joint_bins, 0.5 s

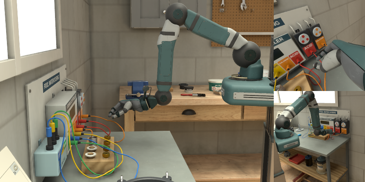R joints -13 54 123 -67 72, 612 160 118, 55 71 -45, 80 -60 3, 3, tips 15 33 124, 16 59 124, 6 44 74. Torso joints 757. Base. Camera 167 1483 463, 24 -96 -17, -97 -24 0

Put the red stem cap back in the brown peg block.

124 127 107 164 134 8 128 127 128 128 130 129 128 128 127 128 128 128 128
